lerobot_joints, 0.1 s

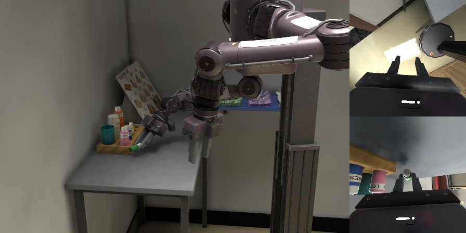R joints -13 -9 21 94 -46 -36 159, 477 -172 55, 64 41 -66, -61 79 -10, 21. L joints 103 104 -114 131 -74 -6 66, 306 360 233, 11 -13 -98, -76 -65 0, 41. Torso joints 869. Base. Camera 440 1358 688, -7 -94 -32, -100 8 -2
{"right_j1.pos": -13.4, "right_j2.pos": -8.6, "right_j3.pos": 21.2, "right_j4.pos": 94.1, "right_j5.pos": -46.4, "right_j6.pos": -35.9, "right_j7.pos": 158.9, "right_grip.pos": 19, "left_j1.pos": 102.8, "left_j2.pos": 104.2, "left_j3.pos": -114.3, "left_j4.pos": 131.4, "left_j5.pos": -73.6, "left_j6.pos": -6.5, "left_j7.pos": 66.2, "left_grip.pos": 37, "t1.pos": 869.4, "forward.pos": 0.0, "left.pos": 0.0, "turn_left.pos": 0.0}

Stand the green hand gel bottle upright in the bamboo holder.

{"right_j1.pos": -16.2, "right_j2.pos": -6.8, "right_j3.pos": 18.9, "right_j4.pos": 98.3, "right_j5.pos": -44.2, "right_j6.pos": -36.4, "right_j7.pos": 153.1, "right_grip.pos": 13, "left_j1.pos": 102.8, "left_j2.pos": 104.2, "left_j3.pos": -114.3, "left_j4.pos": 131.4, "left_j5.pos": -73.6, "left_j6.pos": -6.5, "left_j7.pos": 66.2, "left_grip.pos": 37, "t1.pos": 869.4, "forward.pos": 0.0, "left.pos": 0.0, "turn_left.pos": 0.0}
